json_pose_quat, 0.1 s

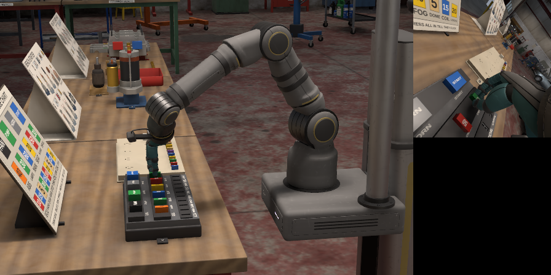R 474 18 49, -1 0 -100, 9 -100 0, 7, tips 13 29 104, 20 49 105, 8 48 106. Base. Camera 534 1672 628, -11 -95 -29, -99 12 -1
{"arm": {"position": [0.474, 0.018, 0.049], "rotation": [0.000, 0.999, 0.046, -0.007], "gripper": 0.007, "thumb": [0.013, 0.029, 0.104], "index": [0.020, 0.049, 0.105], "middle": [0.008, 0.048, 0.106]}, "base": [0.000, 0.000, 0.000]}

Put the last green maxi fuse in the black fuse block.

{"arm": {"position": [0.472, 0.014, 0.058], "gripper": 0.011, "thumb": [0.014, 0.026, 0.104], "index": [0.020, 0.052, 0.105], "middle": [0.009, 0.051, 0.105]}, "base": [0.000, 0.000, -0.001]}
